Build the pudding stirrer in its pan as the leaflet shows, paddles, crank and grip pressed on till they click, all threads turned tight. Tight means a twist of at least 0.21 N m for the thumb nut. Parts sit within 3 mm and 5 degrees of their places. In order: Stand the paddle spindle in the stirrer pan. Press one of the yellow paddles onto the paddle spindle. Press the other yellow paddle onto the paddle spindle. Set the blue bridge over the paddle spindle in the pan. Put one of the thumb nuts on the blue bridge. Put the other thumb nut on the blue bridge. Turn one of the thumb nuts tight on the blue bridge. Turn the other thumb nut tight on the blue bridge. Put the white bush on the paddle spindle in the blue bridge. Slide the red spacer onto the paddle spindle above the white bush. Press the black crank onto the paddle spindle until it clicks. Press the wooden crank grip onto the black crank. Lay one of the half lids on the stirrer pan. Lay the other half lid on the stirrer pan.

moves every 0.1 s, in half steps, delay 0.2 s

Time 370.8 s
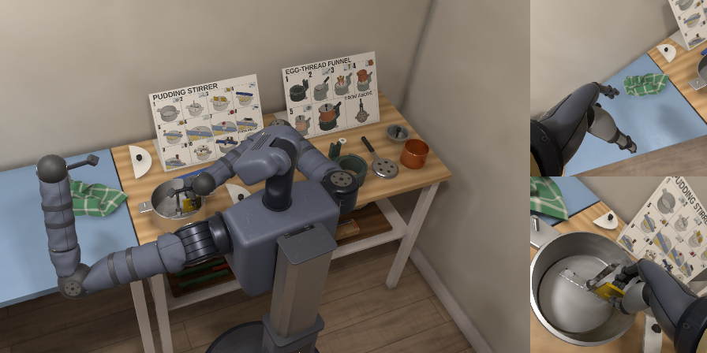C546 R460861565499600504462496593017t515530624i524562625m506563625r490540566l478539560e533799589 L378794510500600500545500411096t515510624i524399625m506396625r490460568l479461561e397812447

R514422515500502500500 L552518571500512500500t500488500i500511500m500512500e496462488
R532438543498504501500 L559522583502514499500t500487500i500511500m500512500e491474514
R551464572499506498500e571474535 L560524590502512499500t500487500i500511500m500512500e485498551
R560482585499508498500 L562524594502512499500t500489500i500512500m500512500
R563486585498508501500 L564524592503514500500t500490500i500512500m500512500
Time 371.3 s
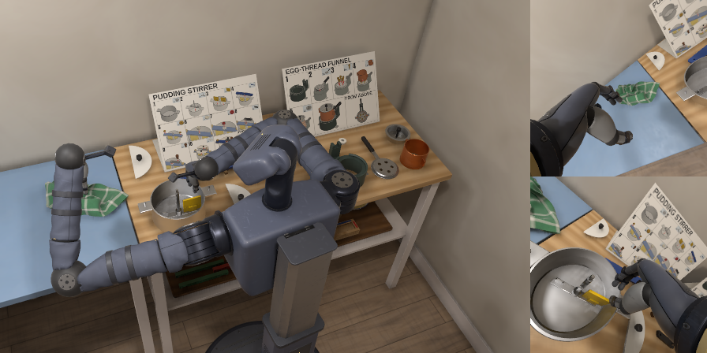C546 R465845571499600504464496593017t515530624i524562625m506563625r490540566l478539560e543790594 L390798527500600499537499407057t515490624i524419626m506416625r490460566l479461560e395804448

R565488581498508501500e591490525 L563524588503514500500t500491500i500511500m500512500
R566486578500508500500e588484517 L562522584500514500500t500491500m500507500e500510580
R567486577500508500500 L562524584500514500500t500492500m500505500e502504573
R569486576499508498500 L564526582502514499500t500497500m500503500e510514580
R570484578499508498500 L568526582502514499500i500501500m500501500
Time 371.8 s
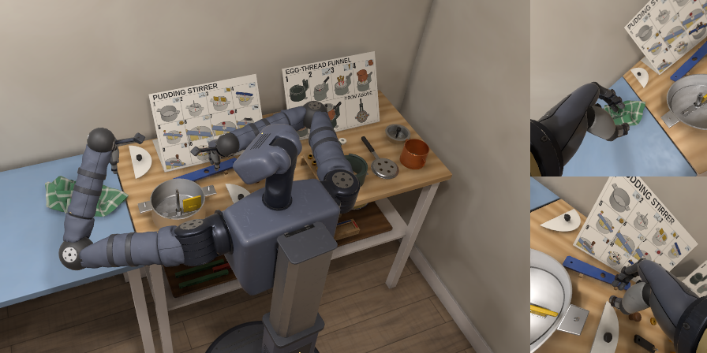C546 R483841594499600503472497596017t515530624i524562625m506563625r490540566l478539560e568787600 L407805552500600499524499403026t515475624i524435626m506433625r490460566l479461560e394809473

R570486578500508500500 L570526578501514502500t500495499i499503499m500503499r500499499l500500499
R572486574500508500500 L574526572501516502500t500498500i500500499m500501500r500499500l501500500
R574486570500508500500e576494488 L578528569502516499500i500499500
R574484570500508500500e578492484 L582528564502516499500
R577484570500508500500e568496482 L583530558501516502500
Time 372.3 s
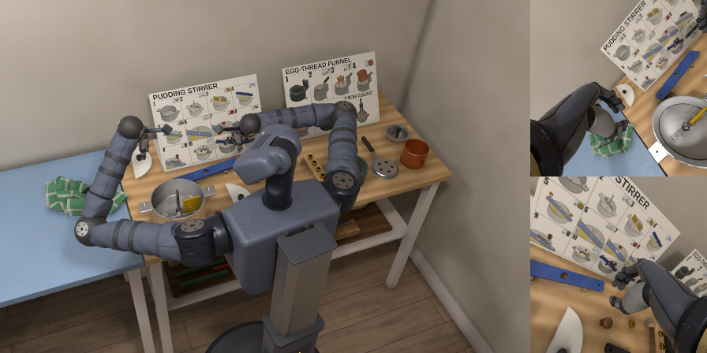C546 R503837615500600502479498598017t515530624i524562625m506563625r490540566l478539560e591786599 L427812573500600499510499400019t515470624i523437625m506436625r490459566l479461559e401814495

R578486569499508498500e567502480 L588530554501516502500
R579486566500508500500e565496477 L591530549502516499500
R579486563500508500500 L594532542502516499500
R581484562500508500500 L596532536500518500500
R583486561500508500500 L597530530500518500500
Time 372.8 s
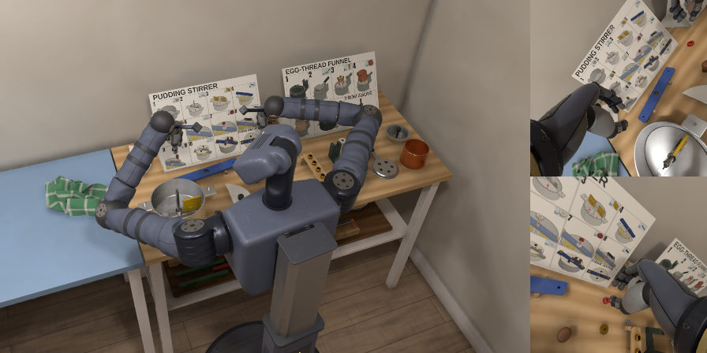C546 R524833634500600501487499599017t515530624i524562625m506563625r490540566l478539560e609786593 L451821589500600500494500400020t515471624i524435626m506436625r490459566l479461560e411818513

R584486560500508500500 L599530523502516499500
R586486558500508500500 L602532516502516499500
R586486556500508500500 L602532509500518500500
R586484556500508500500e532496479 L602530504500518500500
R588484554500508500500e526492481 L603528498502516499500
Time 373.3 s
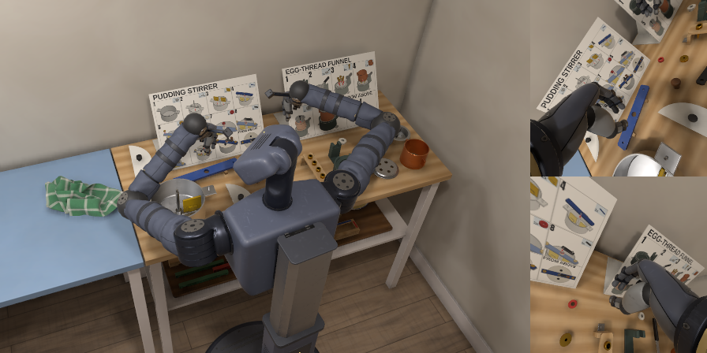C546 R548829651500600501494499600017t515530624i524562625m506563625r490540566l478539560e622787586 L479830596500600500478500403020t515471624i524435626m506436625r490459566l479461560e425822525

R590486550502508499500 L603530491502516499500
R589486549500508500500 L602530486500516500500
R585484547500508500500 L601526485500516500500
R577490540500508500500 L602528479500514500500
R552506526 L601528475502514499500e553506521
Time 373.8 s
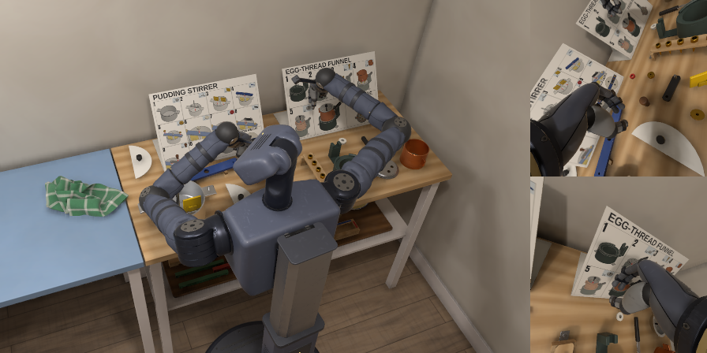C546 R572825666499600500502500600017t515530624i524562625m506563625r490540566l478539560e627787582 L508838594500600500462500407020t515471624i524435626m506436625r490459566l479461560e440827533

R528520514 L600526473502516499500e541482525
R512516506502502499500 L600526473500516500500e534458532
L600528473499514498500e536446535
L597526476499514498500e541440535
L588524477502514499500e544444529
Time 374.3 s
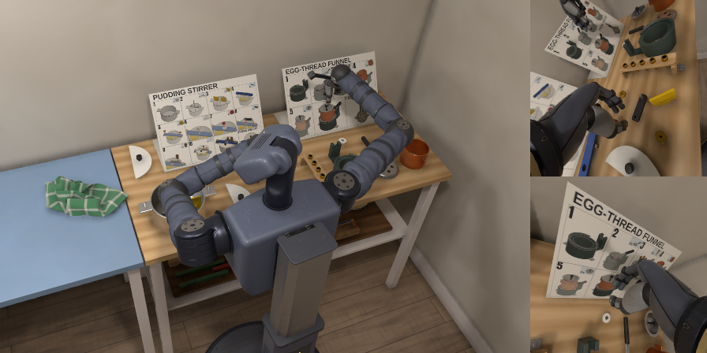C546 R583827671500600500505500600017t515530624i524562625m506563625r490540566l478539560e629788581 L536846587499600500449500414020t515471624i524435626m506436625r490459566l479461560e452820541

L560528483502508499500e535472517
L533528491499504498500
L510516497
L502504499
hold
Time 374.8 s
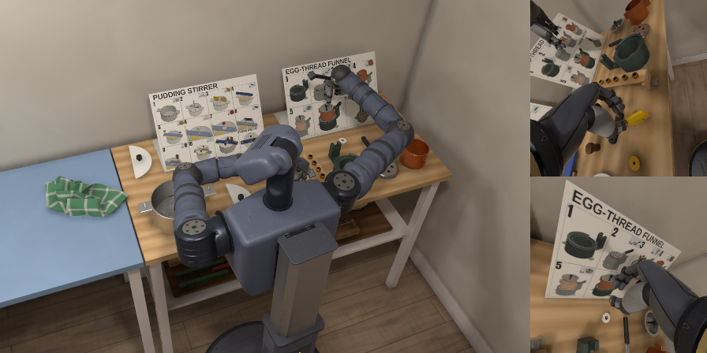C546 R583827671500600500505500600017t515530624i524562625m506563625r490540566l478539560e629788581 L554853583499600500442499418020t515471624i524435626m506436625r490459566l479461560e461814545

hold
L500512500
L500526500
L500534500
L500536500
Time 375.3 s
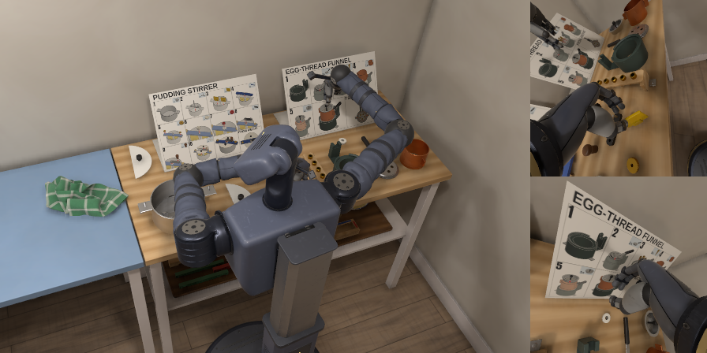C546 R583827671500600500505500600017t515530624i524562625m506563625r490540566l478539560e629788581 L554856583500600500442500418020t515471624i524435626m506436625r490459566l479461560e461815545

L499534498
L497526500
L500514500
L500504500
hold
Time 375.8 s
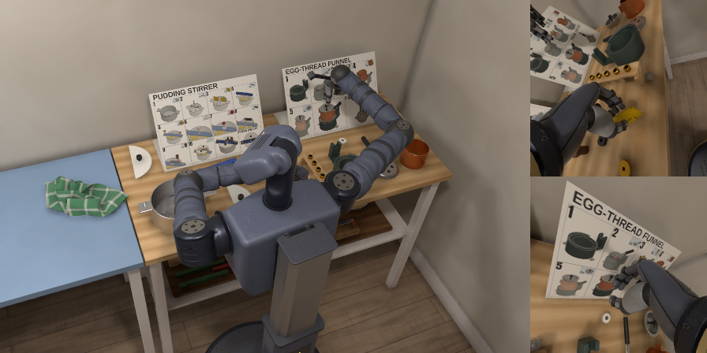C546 R583827671500600500505500600017t515530624i524562625m506563625r490540566l478539560e629788581 L554864583500600500442500418020t515471624i524435626m506436625r490459566l479461560e461820543

Lt500496500i500505500m500504500
Lt500495500m500505500
Lt500495500i500506500m500505500
Lt500495500i500506500m500505500
Lt500496500i500506500m500505500
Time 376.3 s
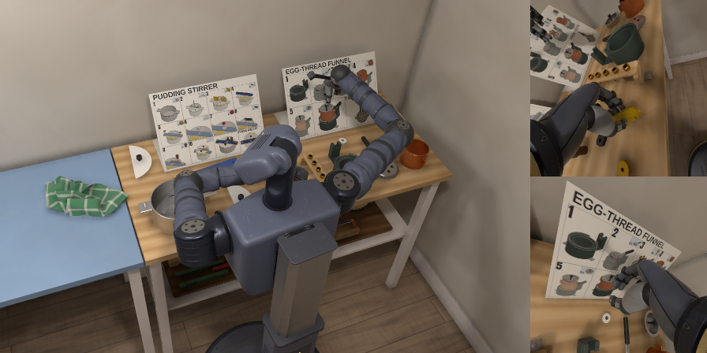C546 R583827671500600500505500600017t515530624i524562625m506563625r490540566l478539560e629788581 L554864583500600500442500418011t515466624i524440626m506440625r490459566l479461560e461820543

Lt500495500i500506500m500505500
Lt500499500i500505500m500506500
Lt500497499i499503499m500501499
Lt501492497i499504498m500502498r500500498l500500498
Lt501487495i499504497m500503497r500500497
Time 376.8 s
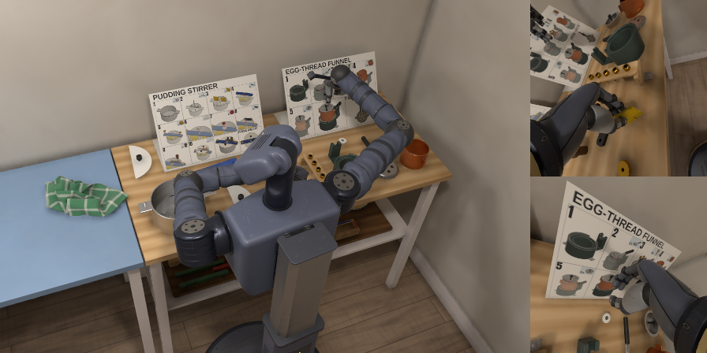C546 R583827671500600500505500600017t515530624i524562625m506563625r490540566l478539560e629788581 L554864583500600500442500418004t515465625i524446626m506446626r490459566l479461560e461820543

Lt501488496l500500497
Li499506498m500506498r500500497
Lr500500497l501500497
Lr500500497
hold
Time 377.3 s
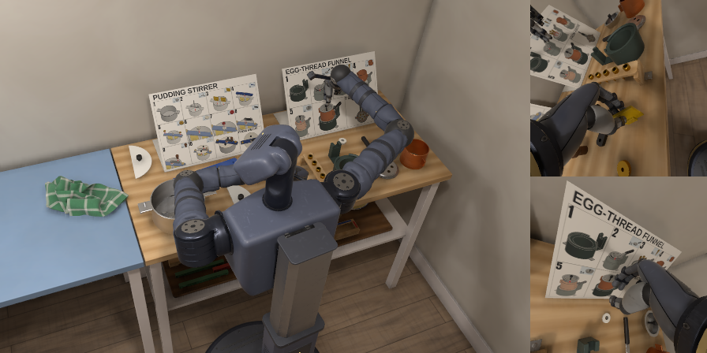C546 R583827671500600500505500600017t515530624i524562625m506563625r490540566l478539560e629788581 L554864583500600500442500418003t515463624i525446626m507445626r490460562l479461556e461820543

L500496500m499505497r500500497l500500498
L497480500
L490462500502498499500
L468446504502492499500r499499498l500499498e475472503
L443440507500484500500e456462501
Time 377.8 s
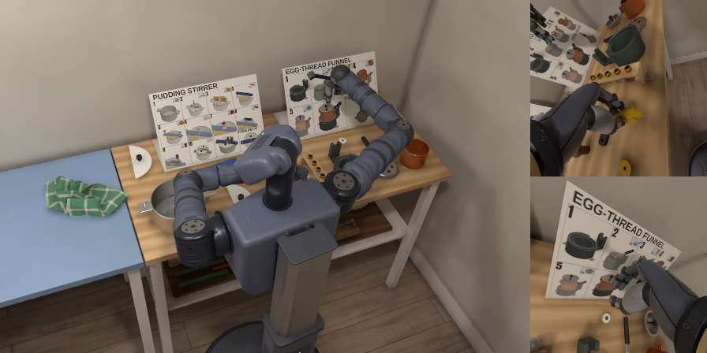C546 R583827671500600500505500600017t515530624i524562625m506563625r490540566l478539560e629788581 L553860583500600500443501418003t515463624i525446626m506445625r491460558l479461553e460818544

L422450508500478500500e439442498
L406464508500474500500t502489497i498506498r500499499l500499499e426452488
L400470507500472500500e426474478
L400470502500472500500e433484473
L399472498501474502500r500498499e428484466
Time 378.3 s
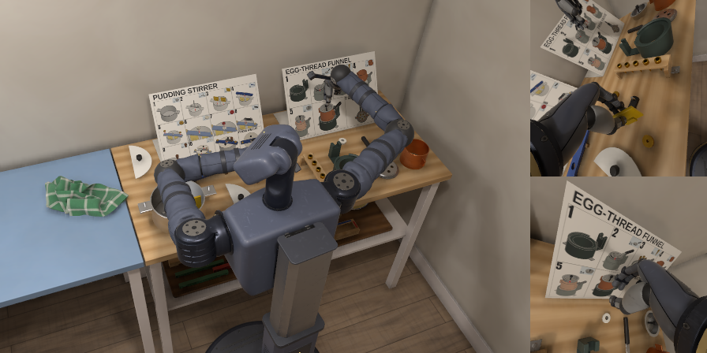C546 R583827671500600500505500600017t515530624i524562625m506563625r490540566l478539560e629788581 L531847585501600501461502408003t515463624i524446626m506445625r490458557l478459551e443807541

L401472494501474502500e434484464
L402472488500474500500e437498459
L402472486500474500500e439502455
L401474481500474500500e441496451
L403472477501474502500e443484450
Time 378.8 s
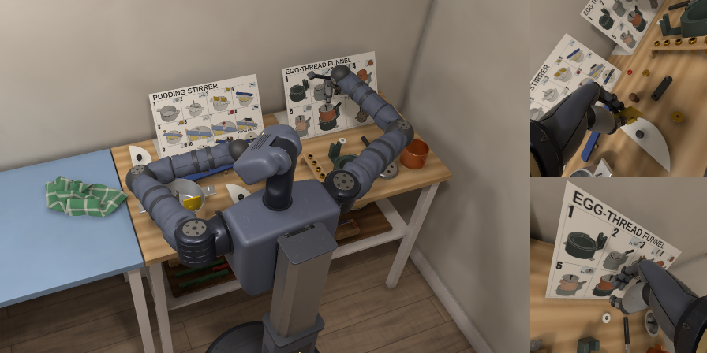C546 R583827671500600500505500600017t515530624i524562625m506563625r490540566l478539560e629788581 L503839583500600503486503401003t515463624i524446626m506445625r490457556l478459551e424805530

L405474473501474502500
L406474470500474500500
L405474466498476501500
L405476463500478503500
L409476461501476502500e452482426
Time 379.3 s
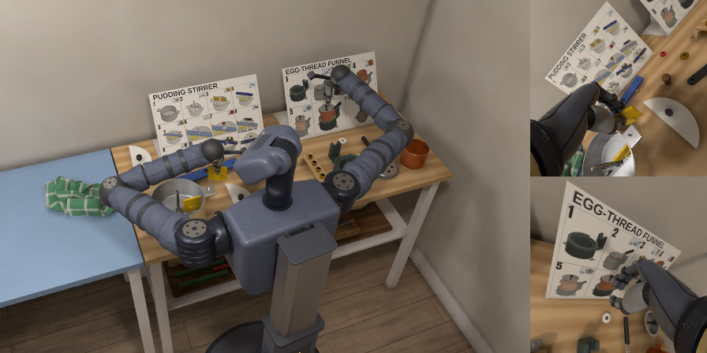C546 R583827671500600500505500600017t515530624i524562625m506563625r490540566l478539560e629788581 L476832575500600504511504401003t515463624i524446626m506445625r490457556l478459551e408802514

L409476458500476500500e455482419
L409476455500478500500e461486414
L413480453498478501500e464486412
L415496453500480503500
L422516458501482502500
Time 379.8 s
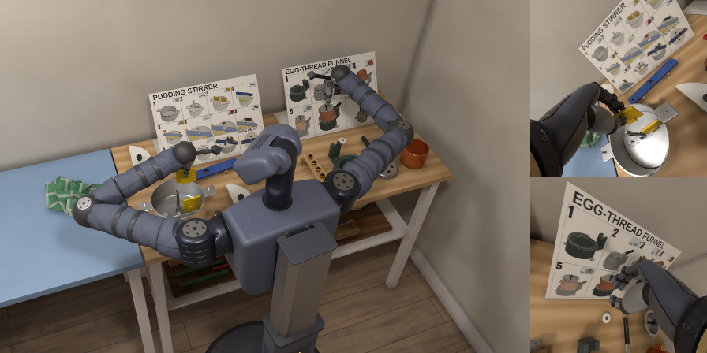C546 R583827671500600500505500600017t515530624i524562625m506563625r490540566l478539560e629788581 L451826563499600504532504405003t515463624i524446626m506445625r490457556l478459551e396798491

L442538469500486500500
L465556479498490501500
L483566490
L494570499500498500500
L500572500
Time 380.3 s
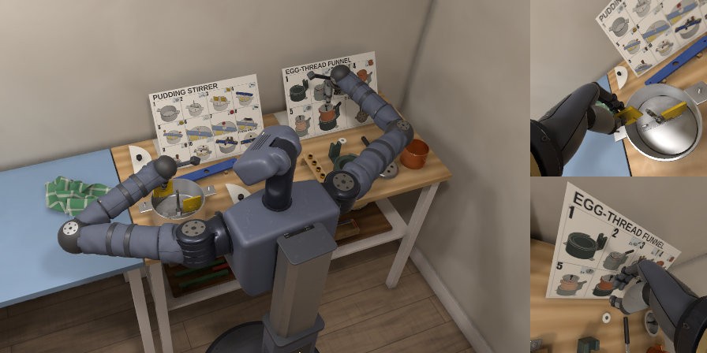C546 R583827671500600500505500600017t515530624i524562625m506563625r490540566l478539560e629788581 L437837556497600504543505410003t515463624i524446626m506445625r490457556l478459551e393802473

L500570500e503522490
L499558498
L500542500
L502524499
R500500500
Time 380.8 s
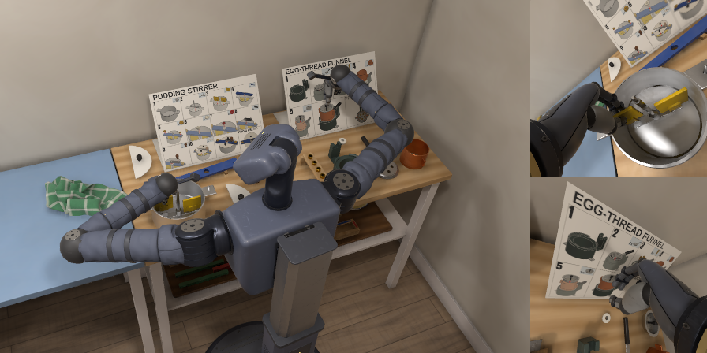C546 R583827671500600500505500600017t515530624i524562625m506563625r490540566l478539560e629788581 L437854556497600504543505410003t515463624i524446626m506445625r490457556l478459551e394808471

hold
hold
hold
L498498501500502497500
L498500501502506496500
L497504500500506497500
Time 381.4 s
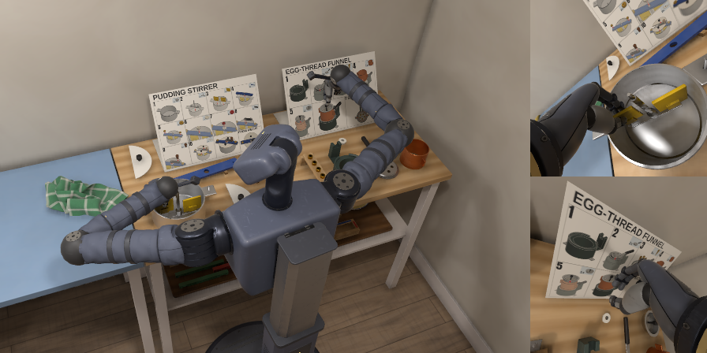C546 R583827671500600500505500600017t515530624i524562625m506563625r490540566l478539560e629788581 L437855556498600504543505410003t515463624i524446626m506445625r490457556l478459551e394808470

L497506500499504496500
L497508500
L500508500
Lm500504498
hold
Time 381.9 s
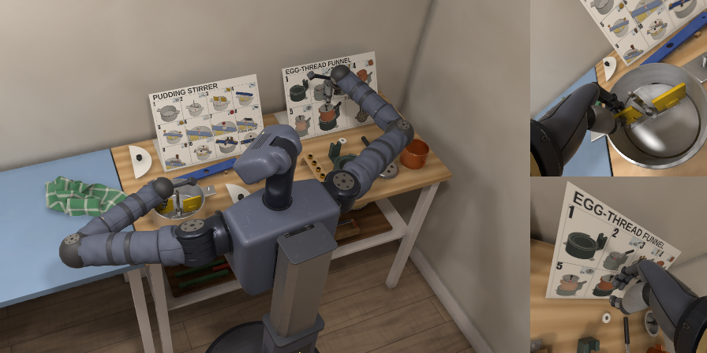C546 R583827671500600500505500600017t515530624i524562625m506563625r490540566l478539560e629788581 L436857556501600504540504408003t515463624i524446626m506445625r490457556l478459551e394808468

hold
L500508500t502481492i497511495m499508496r500501501l500500501
L500514500t504470485i496517492m499514493
L500516500t505465482i495519491m499517491
L500516500r500499500
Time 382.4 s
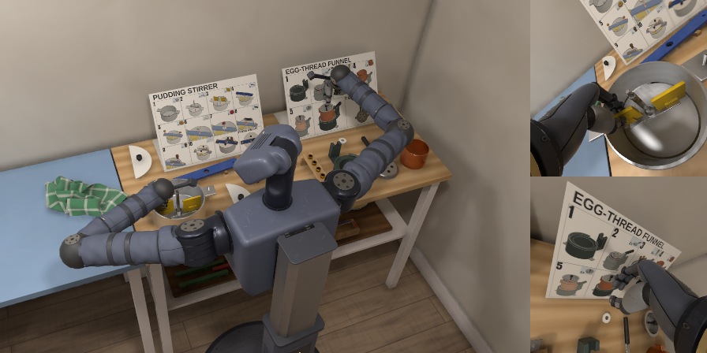C546 R583827671500600500505500600017t515530624i524562625m506563625r490540566l478539560e629788581 L436859556501600504540504408001t515462624i525446625m507445625r490458557l478459552e394809468

L502518499t505465482l500500499
L500516497m502515492r499499499
L499514498t506464481
L499518498
L502524499
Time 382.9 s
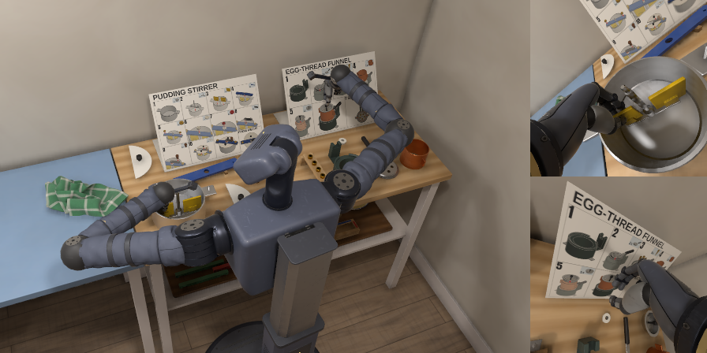C546 R583827671500600501505500600017t515530624i524562625m506563625r490540566l478539560e629788581 L436861556501600505540504408001t516462624i526447625m508446625r490457556l478459551e394810468

L502528499
L502528499
hold
hold
L502512499
L502500499
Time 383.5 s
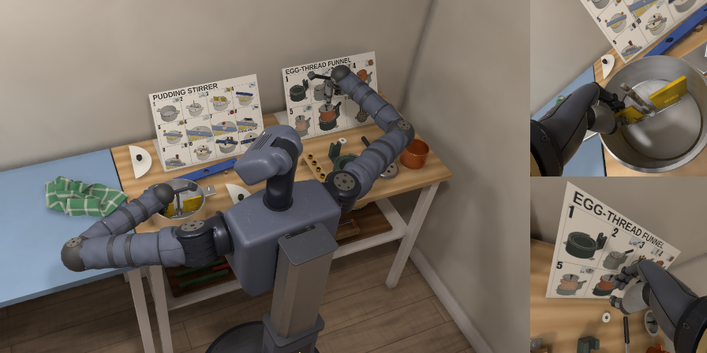C546 R583827670500600501505499600017t515530624i524562625m506563625r490540566l478539560e629788581 L436862556500600506540505408000t517462624i526447625m509446625r489457556l478459551e395811467

L502492499
L502484499
L502484499
Lt503465482i493517492m496516491
hold
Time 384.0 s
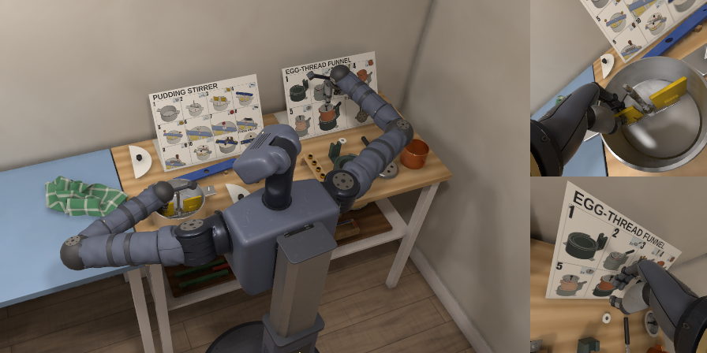C546 R583827671500600500505500600017t515530624i524562625m506563625r490540566l478539560e629788581 L437860556501600504540503408001t517462624i526447626m509446625r489457556l478459551e394810468

hold
hold
hold
hold
L499498498
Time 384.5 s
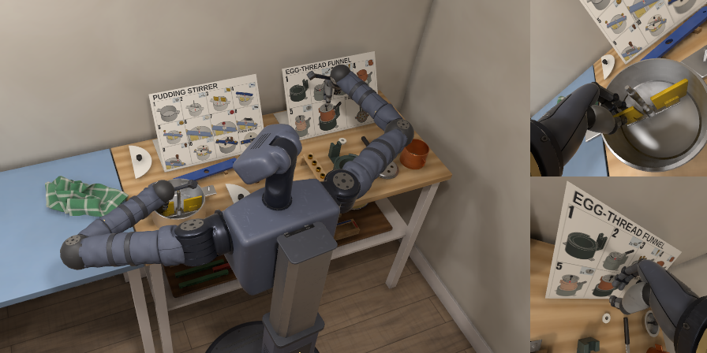C546 R583827671500600500505500600017t515530624i524562625m506563625r490540566l478539560e629788581 L437860556501600504540504408001t517463624i529448625m505446625r489457556l478459551e394810468

L499504498500496500500
L500510497500492500500t502472487i492514493m500512493
L503508498t501490497i497504499m500504498
L502502499t501501500i501499500m500499500
L502500499500500500500t501502500i502498500m500498500
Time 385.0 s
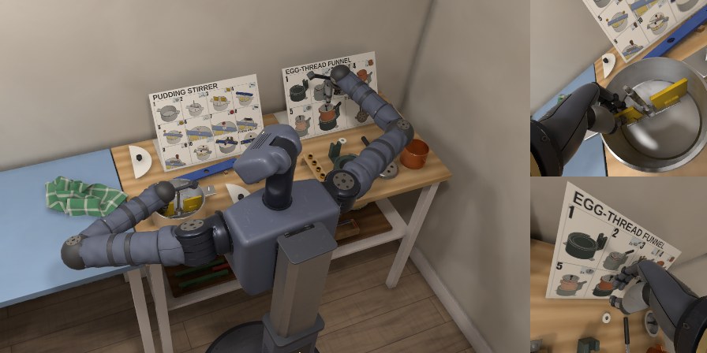C546 R583827671500600500505500600017t515530624i524562625m506563625r490540566l478539560e629788581 L437861556500600504543504410001t516463624i527448625m504446625r489457556l478459551e395811469

Lt501503500i502497500m500497500
Lt501503500i501496500m500496500
Lt500506500i500490500m501493500r500502503l501501504
Lt499503500i498493500m501495500r500501503l501501503
Li496496500r501502506l501502506
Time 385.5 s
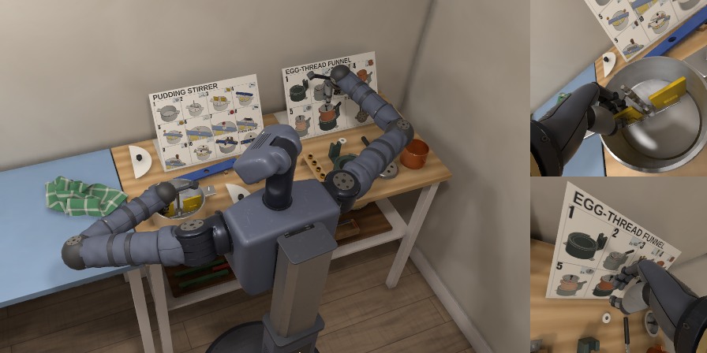C546 R583827671500600500505500600017t515530624i524562625m506563625r490540566l478539560e629788581 L437861556500600504543504410010t517467625i529443626m505441626r489457556l478459551e395811469

Lt499500500r500501503l500500503
Li497500500m501500500r500500502l500500503
Lr500500502l500500502
hold
Lr500500502l501500502
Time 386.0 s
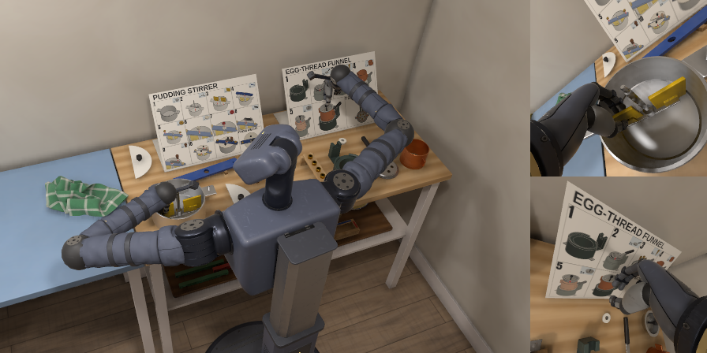C546 R583827671500600500505500600017t515530624i524562625m506563625r490540566l478539560e629788581 L437861556500600504543504410018t516470625i524437626m506437626r490459563l478460558e395811469

Lr500500502
L500496500l501500501
L500480500
L500460500r500501501e494480502
L500436500e492466506
L500416500
L507406510
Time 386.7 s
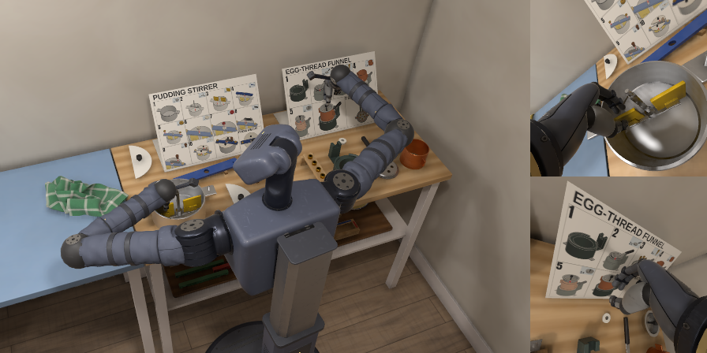C546 R583827671500600500505500600017t515530624i524562625m506563625r490540566l478539560e629788581 L437855556500600504543504410018t516470625i524437626m506437626r490459565l479461559e394807469

L515412524t499503500i500497500m500496500
L527444550498498501500t499512500i500488500m500488500
L542482573497498500500t500516500i500484500m500484500
L548514584497498500500
L548532584498496501500e537518600
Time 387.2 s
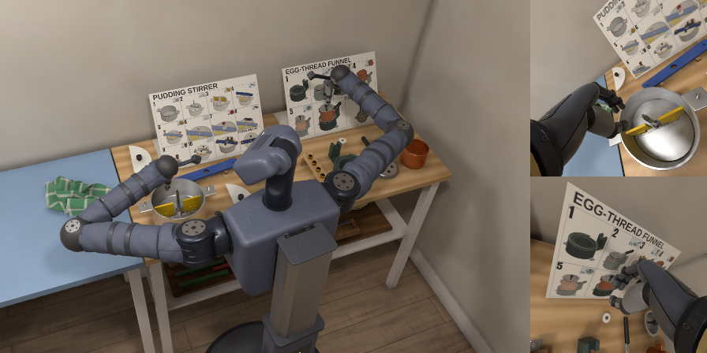C546 R583827671500600501505499600017t515530624i524562625m506563625r490540566l478539560e629788581 L441835563500600504544504410032t515476625i524430626m507430626r490460566l479461559e395803487

L547540580e542516591
L546540578500498500500e542516581
L546542578500498500500
L546542583500496500500
L546542583500496500500
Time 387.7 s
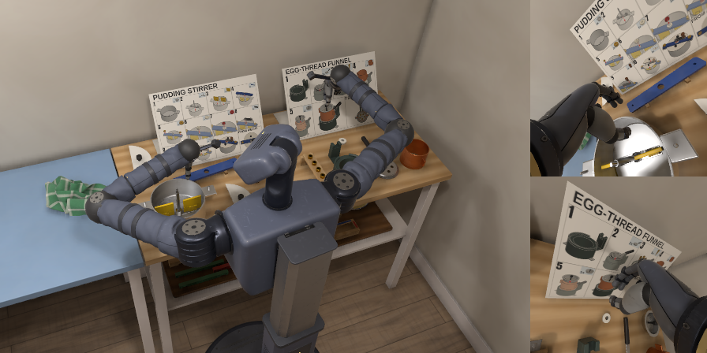C546 R583827671500600500505500600017t515530624i524562625m506563625r490540566l478539560e629788581 L455844586500600501546501411051t515486625i524420626m507421626r490460566l479461559e407808512

L544542579500498500500
L540548570500498500500
L533554558
L519550536
L508540514e516512508
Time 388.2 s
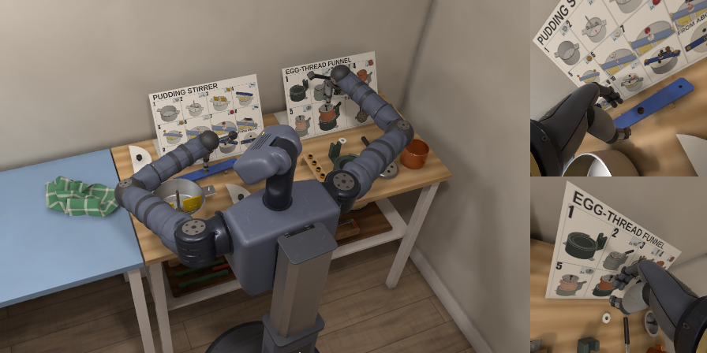C546 R583827671500600500505500600017t515530624i524562625m506563625r490540566l478539560e629788581 L467856607500600499548499412051t515486625i524420626m507421626r490460566l479461559e424814528

L501522504
hold
L499502498
hold
L500504500
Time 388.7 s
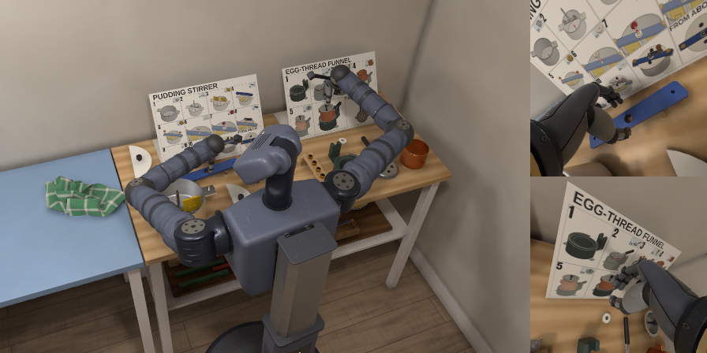C546 R583827671500600500505500600017t515530624i524562625m506563625r490540566l478539560e629788581 L469863611500600500548500412051t515486625i524420626m507421626r490460566l479461559e426815529

L499518498
L500534497498498501500
L499540498
L500536500
L500522500
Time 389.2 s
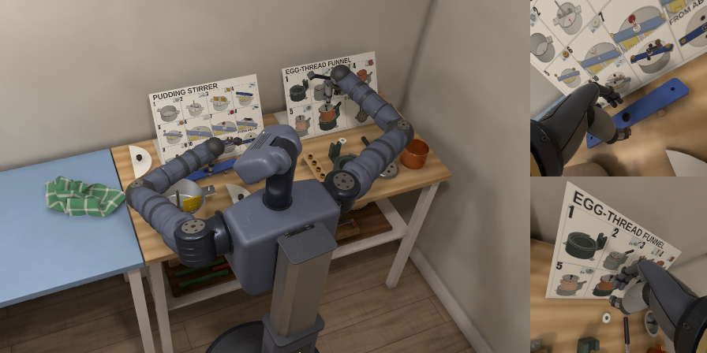C546 R583827671500600500505500600017t515530624i524562625m506563625r490540566l478539560e629788581 L469869610500600500549500413051t515486625i524420626m507421626r490460566l479461559e427819528

hold
hold
Lt500493500i500505500m500505500
hold
Lt500493500i500506500m500506500
Lt500495500i500506500m500506500
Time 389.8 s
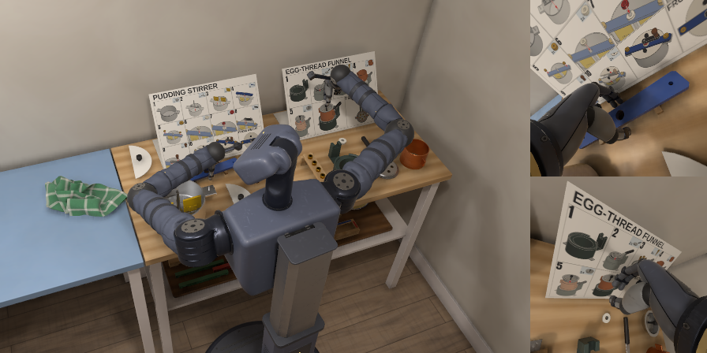C546 R583827671500600500505500600017t515530624i524562625m506563625r490540566l478539560e629788581 L469872611500600500549500413045t515483625i524423626m507423626r490460566l479461559e427820528

Lt500501500i500506500m500506500
Lt500499500i499502500m500501500
Lt500494499i499503499m500502499
Lt500488498i499503499m500503499r500500497l500500497
Lt500487498i500504499m500504499
Li500506499m500505498r500500497
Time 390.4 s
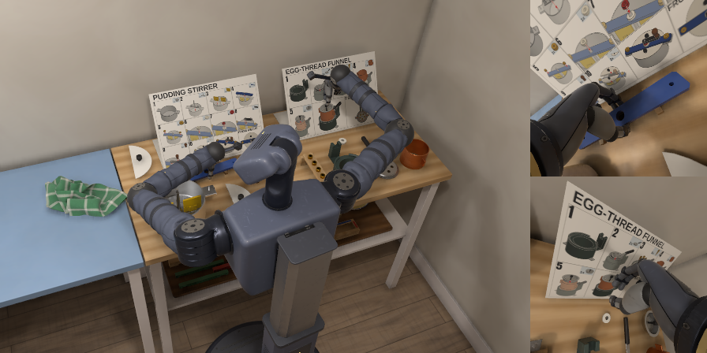C546 R583827671500600500505500600017t515530624i524562625m506563625r490540566l478539560e629788581 L469872611500600500549500413037t515480625i524429626m507428626r490460566l479461559e427820528

Lt501488498r500500497l501499498
Li499506499l501499498
Lr500500497l501499498
L500496500m499505499r500500497l500500498
L500482500
L500462500r500499497l500500498
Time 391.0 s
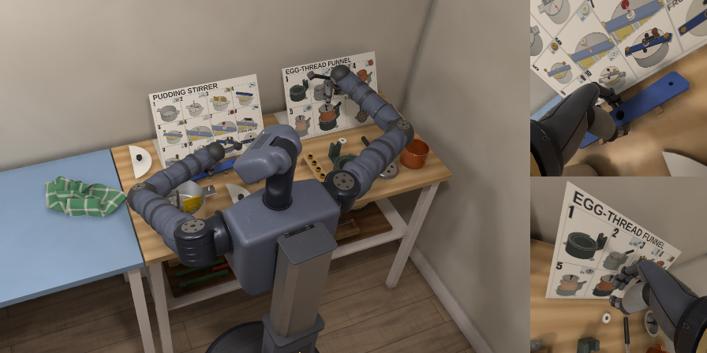C546 R583827671500600500505500600017t515530624i524562625m506563625r490540566l478539560e629788581 L469872611500600500549500413036t515479625i524429626m507428625r490460560l479460554e427820528

L498436497e488468504
L498414491e482456503
L492406479500502500500r499499499l500499499e474454495
L486414461500504500500e465458483
L476430441500504500500
